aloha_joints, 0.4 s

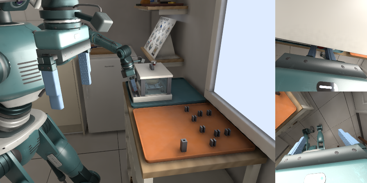R joints 140 52 -110 114 -55 97 -121, 356 -217 342, 0 0 -100, 0 -100 0, 110. L joints 80 101 -98 124 71 -64 -132, 329 454 69, 23 8 -97, 34 -94 0, 27. Torso joints 395. Base. Camera 563 -561 501, -19 90 -40, 98 20 -2
[1.392, 1.766, -1.706, 2.168, 1.233, -1.120, -2.303, 0.24, 2.440, 0.909, -1.926, 1.994, -0.962, 1.689, -2.116, 1.00, 0.395, 0.000, 0.000, 0.000]

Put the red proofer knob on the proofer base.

[1.372, 1.755, -1.725, 2.159, 1.210, -1.088, -2.290, 0.17, 2.440, 0.909, -1.926, 1.993, -0.962, 1.689, -2.116, 1.00, 0.395, 0.000, 0.000, 0.000]
